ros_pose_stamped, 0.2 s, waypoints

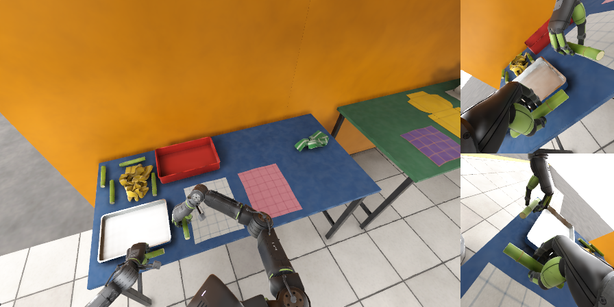R 532 57 877, 0 1 -100, -2 100 1, 21, tips 15 28 124, 21 64 126, 4 64 125, -12 64 121, -28 60 109. L 435 244 878, 11 -2 -99, -99 9 -11, 21, tips 16 -28 124, 21 -65 126, 4 -64 125, -12 -64 122, -27 -60 109. Base. Camera 11 -23 1909, 64 -20 -74, -32 -95 -2
right_pose: {position: {x: 0.5318, y: 0.0570, z: 0.8773}, orientation: {x: 0.008, y: -1.000, z: -0.003, w: 0.001}}
right_gripper: {position: 0.0214}
right_thumb: {thumb_x: 0.0153, thumb_y: 0.0278, thumb_z: 0.1243}
right_index: {index_x: 0.0214, index_y: 0.0640, index_z: 0.1256}
right_middle: {middle_x: 0.0036, middle_y: 0.0643, middle_z: 0.1253}
right_ring: {ring_x: -0.0121, ring_y: 0.0642, ring_z: 0.1213}
right_little: {little_x: -0.0277, little_y: 0.0604, little_z: 0.1091}
left_pose: {position: {x: 0.4350, y: 0.2444, z: 0.8777}, orientation: {x: -0.672, y: 0.739, z: -0.042, w: 0.034}}
left_gripper: {position: 0.0213}
left_thumb: {thumb_x: 0.0158, thumb_y: -0.0282, thumb_z: 0.1241}
left_index: {index_x: 0.0212, index_y: -0.0648, index_z: 0.1257}
left_middle: {middle_x: 0.0037, middle_y: -0.0642, middle_z: 0.1252}
left_ring: {ring_x: -0.0124, ring_y: -0.0635, ring_z: 0.1217}
left_little: {little_x: -0.0275, little_y: -0.0598, little_z: 0.1091}
base: {forward: 0.0000, left: 0.0000, turn_left: 0.000}

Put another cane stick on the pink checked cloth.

right_pose: {position: {x: 0.5299, y: 0.0576, z: 0.8893}, orientation: {x: 0.004, y: -1.000, z: -0.003, w: 0.006}}
right_gripper: {position: 0.0071}
right_thumb: {thumb_x: 0.0158, thumb_y: 0.0472, thumb_z: 0.1182}
right_index: {index_x: 0.0203, index_y: 0.0518, index_z: 0.1225}
right_middle: {middle_x: 0.0039, middle_y: 0.0590, middle_z: 0.1234}
right_ring: {ring_x: -0.0126, ring_y: 0.0618, ring_z: 0.1214}
right_little: {little_x: -0.0275, little_y: 0.0611, little_z: 0.1091}
left_pose: {position: {x: 0.4350, y: 0.2444, z: 0.8877}, orientation: {x: -0.671, y: 0.739, z: -0.042, w: 0.036}}
left_gripper: {position: 0.0069}
left_thumb: {thumb_x: 0.0167, thumb_y: -0.0489, thumb_z: 0.1182}
left_index: {index_x: 0.0206, index_y: -0.0520, index_z: 0.1219}
left_middle: {middle_x: 0.0039, middle_y: -0.0586, middle_z: 0.1233}
left_ring: {ring_x: -0.0126, ring_y: -0.0613, ring_z: 0.1212}
left_little: {little_x: -0.0274, little_y: -0.0596, little_z: 0.1091}
base: {forward: -0.0001, left: 0.0005, turn_left: 0.000}
